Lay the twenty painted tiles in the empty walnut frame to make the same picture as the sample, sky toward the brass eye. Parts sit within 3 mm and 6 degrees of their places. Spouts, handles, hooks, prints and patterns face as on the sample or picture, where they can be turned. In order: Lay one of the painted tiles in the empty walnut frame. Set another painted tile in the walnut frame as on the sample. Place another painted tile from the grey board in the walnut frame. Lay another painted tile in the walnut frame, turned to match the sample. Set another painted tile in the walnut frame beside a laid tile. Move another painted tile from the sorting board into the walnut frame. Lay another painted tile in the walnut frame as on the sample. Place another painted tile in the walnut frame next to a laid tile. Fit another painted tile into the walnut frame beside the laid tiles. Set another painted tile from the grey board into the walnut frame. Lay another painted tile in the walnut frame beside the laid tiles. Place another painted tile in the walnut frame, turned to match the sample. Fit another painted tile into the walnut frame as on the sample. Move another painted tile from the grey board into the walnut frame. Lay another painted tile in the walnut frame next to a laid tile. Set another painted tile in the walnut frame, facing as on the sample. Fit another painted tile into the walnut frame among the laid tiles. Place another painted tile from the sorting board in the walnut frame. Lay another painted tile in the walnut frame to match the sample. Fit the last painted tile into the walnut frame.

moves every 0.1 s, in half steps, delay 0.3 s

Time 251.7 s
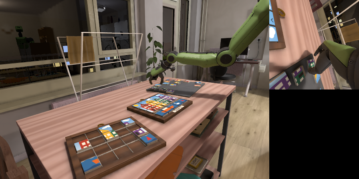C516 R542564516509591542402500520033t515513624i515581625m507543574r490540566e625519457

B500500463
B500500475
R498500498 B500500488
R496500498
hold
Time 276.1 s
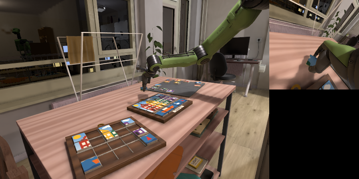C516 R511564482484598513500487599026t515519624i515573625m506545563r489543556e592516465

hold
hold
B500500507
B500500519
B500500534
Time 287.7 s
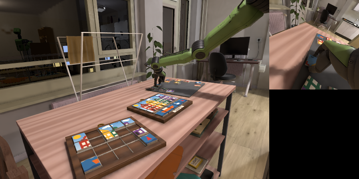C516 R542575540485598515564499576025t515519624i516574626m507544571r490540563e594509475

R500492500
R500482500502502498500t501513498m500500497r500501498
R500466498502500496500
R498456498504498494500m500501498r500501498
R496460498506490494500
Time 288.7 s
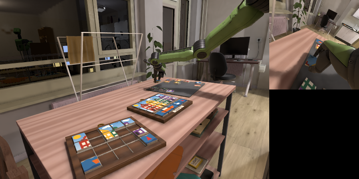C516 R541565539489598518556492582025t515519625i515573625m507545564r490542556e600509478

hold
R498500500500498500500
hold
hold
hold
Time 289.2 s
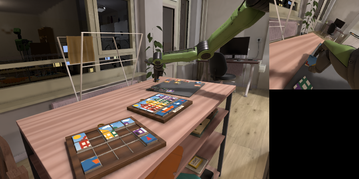C516 R540564539489598519543488590025t515519625i515573625m507545564r490542556e603510480

B500500505
B500500514
B500500525
R498500496 B500500535
R498498496 B500500545
R498498496 B500500553
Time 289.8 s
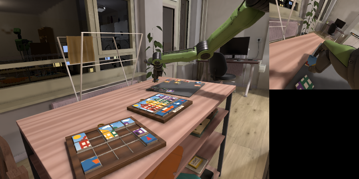C516 R536564536488598518541488591025t515519625i515573625m507545564r490542556e600510478

B500500561
B500500567
B500500573
B500500577
R500498498500498500500 B500500580
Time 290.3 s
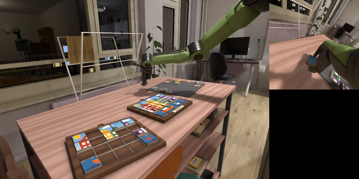C516 R508564511485598516523488597025t515519625i515573625m507545564r490542556e581510465

B500500582
B500500583
B500500582
B500500580
B500500576
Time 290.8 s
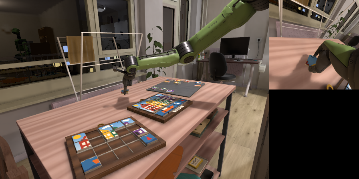C516 R476564463481598511493488599025t515519625i515573625m507545564r490542556e559510440

B500500571
B500500565
B500500559
B500500551
R500500502 B500500542
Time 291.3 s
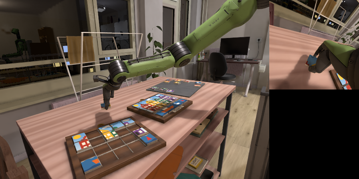C516 R460564410479598505466488593025t515519625i515573625m507545564r490542556e546510412

B500500532
B500500522
R500500502 B500500511
R500500504500502500500
Rt500513497i502488498m500500499r500501500
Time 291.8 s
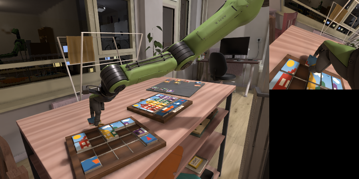C516 R457564379478598502452488587025t515519625i515573625m507545564r490542556e542510396

hold
R500498498
hold
hold
hold
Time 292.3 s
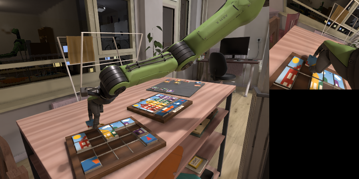C516 R457564378478598502451488587025t515519624i516574625m507545563r490543556e542510395

R502502494498500500500
R501506488496498500500
R501514484496498498500
R503520482494498498500
R501526488494498498500
R502528496
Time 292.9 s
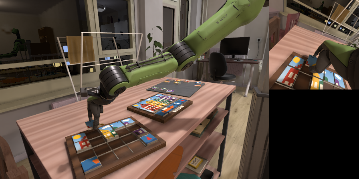C516 R457565376478598500451489586025t514519624i516574625m507545563r490543556e542510394

R500522500496498500500
R500514500t502513498
R500506500
R502502500
hold
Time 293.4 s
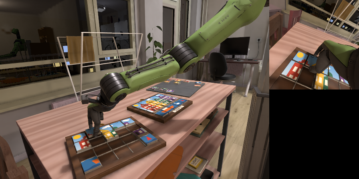C516 R457571374479598495449493586025t514519624i516574625m507545563r490543556e543512392

hold
hold
Rt501506499i500494499
Rt499500500i500499500
Rt500499500i500501500
Rt500498500i500503500
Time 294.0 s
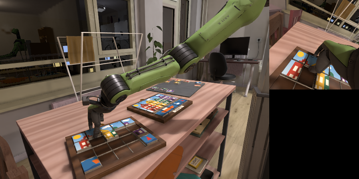C516 R457572374479598495449493586026t515519624i515574625m507545563r490543556e543512392

Rt500497500i500504500
Rt500496500i500505500m500499503r500499502
Rm500499507r500498506
R500500500m500498507r500497507
Rm500500506r500498506
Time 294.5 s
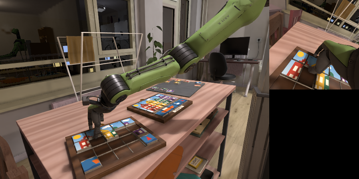C516 R457572374479598495449493586033t515514624i515580626m507544565r490543557e543512392

Rm500500505r500499504
hold
hold
R500492500
R500482500502502500500r500500501
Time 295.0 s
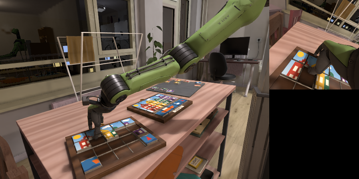C516 R457572374479598495449493586034t515513624i515581625m507543573r490540565e543512392

R500468502506502498500
R496460506508500497500
R487466519511498491500
R482480531513496483500
R482494531511496481500
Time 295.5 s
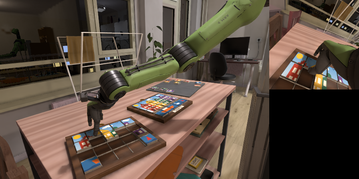C516 R457566374480598499450491586034t515513624i515581625m507543574r490540566e542510393

R488502523507496487500
R495502512504498494500
hold
hold
hold
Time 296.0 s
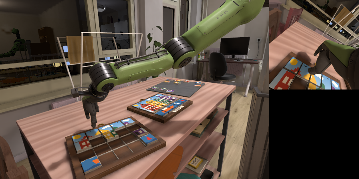C516 R454565381492600506446491584034t515513624i515581625m507543574r490540566e538506389

hold
hold
R500500500500500500500
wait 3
B500500496
B500500489
B500500480
R500500502 B500500471
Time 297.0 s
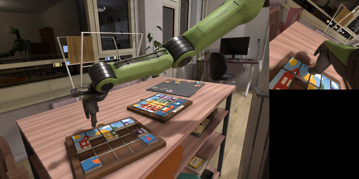C516 R454564381492600506446491584034t515513624i515581625m507543574r490540566e538506389

B500500463
R498500502 B500500456
B500500450
R500498502 B500500443
B500500437
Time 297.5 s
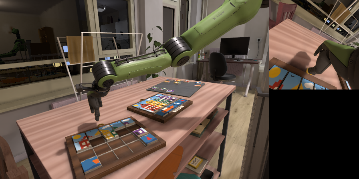C516 R455565401493600507454491588034t515513624i515581625m507543574r490540566e540506402

B500500432
B500500427
B500500423
B500500420
R502500502 B500500418
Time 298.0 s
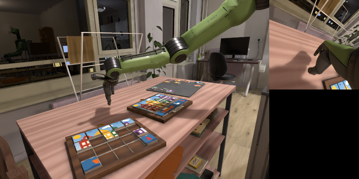C516 R465564445494600508475491596034t515513624i515581625m507543574r490540566e549506428

B500500416
B500500415
B500500415
B500500415
B500500417
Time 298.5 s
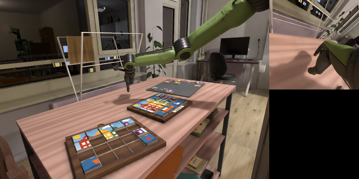C516 R493565498497600509505491599034t515513624i515581625m507543574r490540566e569506457

B500500419
B500500422
R500498498 B500500427
B500500432
B500500437
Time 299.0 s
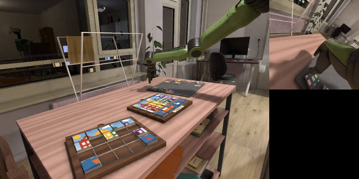C516 R542565544500600510538491592034t515513624i515581625m507543574r490540566e596506479

B500500443
B500500450
R500500498 B500500457
B500500464
R498498498 B500500471
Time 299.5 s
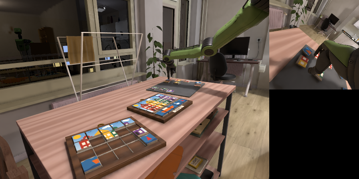C516 R578564564502600510556491582034t515513624i515581625m507543574r490540566e620506490

R498498498 B500500480
B500500488
R498500496
hold
hold
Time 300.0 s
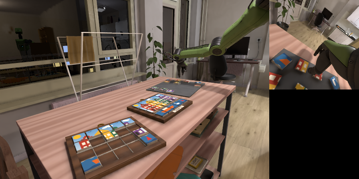C516 R599564571503600509565491576034t515513624i515581625m507543574r490540566e631506492

R500498500
hold
hold
hold
R486504501500498504500
R472510502499494508500
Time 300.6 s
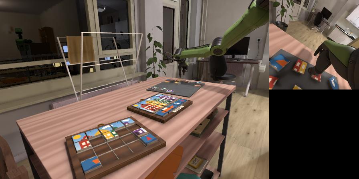C516 R599564571503600509565491576034t515513624i515581625m507543574r490540566e631506492

R462520505499492512500
R460530505499492516500
R474538502499494512500
R492538501501496508500
R500528500500498506500
R500516500
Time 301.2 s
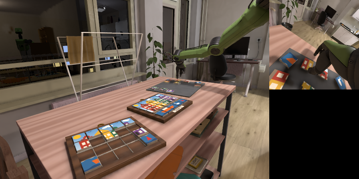C516 R591569572493599508561498579034t515513624i515581625m507543574r490540566e625505491

R498506500
hold
hold
Rt500504500i500496500
R502500500t500512500i500488500
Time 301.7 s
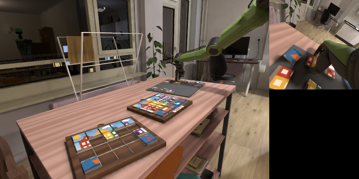C516 R591575572490599508560500580034t515513624i515581625m507543574r490540566e624506490

Rt500505500i500496500r500500499
R500500500t500499500i500499500r500501500
Rt500503499i500495499r500500499
Rt501508499i501490498m500500498r500500498
Rt501512499i501488498m500500497r500500497
Rm500500497r500500497
